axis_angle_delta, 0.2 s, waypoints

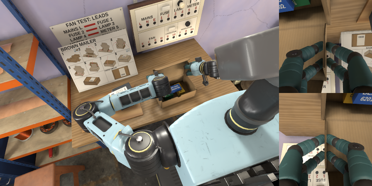R 468 -127 932, 73 9 -67, -12 99 -1, 0, tips 18 -6 130, 19 6 130, -19 6 130, -19 -6 130. L 468 74 930, 74 -10 -67, 14 99 1, 0, tips 17 5 130, 19 -7 130, -19 -6 129, -19 7 131. Base. Camera -27 224 1559, 57 -6 -82, -28 -95 -12

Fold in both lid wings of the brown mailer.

right position: 0.1 -0.5 -0.1; rotation: -0.05 -0.01 1.00 9.5; gripper: 0.0; thumb: 0.0 2.8 -2.1; index: 0.0 -4.1 -3.7; middle: 0.0 -4.0 -3.6; ring: 0.0 4.0 -3.7
left position: 0.2 0.5 0.0; rotation: 0.06 0.02 -1.00 8.5; thumb: 0.1 -2.8 -2.0; index: 0.0 4.1 -3.8; middle: 0.0 3.9 -3.5; ring: 0.0 -4.3 -4.0
base: 0.0 0.0 0.0
